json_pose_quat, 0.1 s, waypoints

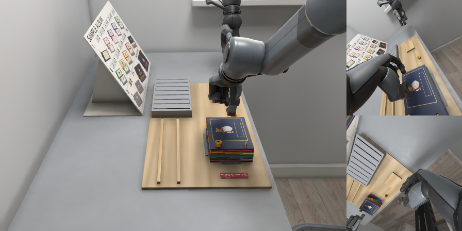R 489 -331 150, -9 96 -26, 2 -26 -97, 15, tips 17 31 124, 25 63 125, 6 62 125, -13 40 66. L 504 21 112, 0 1 -100, -33 94 1, 12, tips 17 -26 108, 26 -66 109, 6 -44 75, -13 -40 67. Base. Camera 551 816 582, 10 -84 -53, -99 -11 -1
{"right": {"position": [0.489, -0.331, 0.150], "rotation": [0.608, -0.792, -0.038, 0.030], "gripper": 0.015, "thumb": [0.017, 0.031, 0.124], "index": [0.025, 0.063, 0.125], "middle": [0.006, 0.062, 0.125], "ring": [-0.013, 0.040, 0.066]}, "left": {"position": [0.504, 0.021, 0.112], "rotation": [0.001, -0.168, 0.986, 0.006], "gripper": 0.012, "thumb": [0.017, -0.026, 0.108], "index": [0.026, -0.066, 0.109], "middle": [0.006, -0.044, 0.075], "ring": [-0.013, -0.040, 0.067]}, "base": [0.000, 0.000, 0.000]}

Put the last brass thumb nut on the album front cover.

{"right": {"position": [0.489, -0.330, 0.150], "rotation": [0.608, -0.792, -0.038, 0.033], "gripper": 0.016, "ring": [-0.013, 0.040, 0.067]}, "left": {"position": [0.499, 0.005, 0.110], "rotation": [-0.001, -0.277, 0.961, 0.003], "thumb": [0.017, -0.026, 0.107], "index": [0.026, -0.067, 0.109], "ring": [-0.013, -0.040, 0.066]}}
